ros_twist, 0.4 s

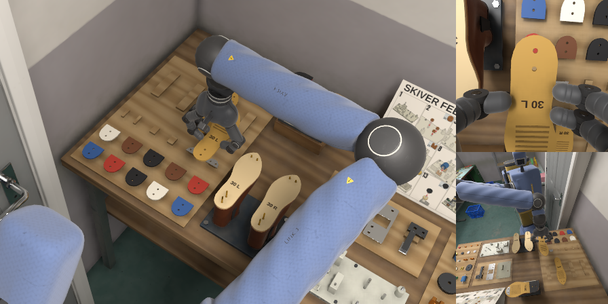R 732 -124 171, 1 3 -100, 28 96 3, 44, tips 0 -35 159, 15 32 160, -15 32 160. Base. Camera -167 -329 1384, 58 10 -81, 28 -96 8

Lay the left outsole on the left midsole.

twist: {linear: {x: -0.158, y: -0.146, z: 0.017}, angular: {x: 0.01, y: 0.00, z: 0.01}}
gripper: {position: 0.030}
thumb: {thumb_x: 0.000, thumb_y: 0.000, thumb_z: 0.000}
index: {index_x: 0.000, index_y: 0.000, index_z: 0.000}
middle: {middle_x: 0.000, middle_y: 0.000, middle_z: 0.000}
cmd_vel: {linear: {x: 0.000, y: 0.000}, angular: {z: 0.000}}
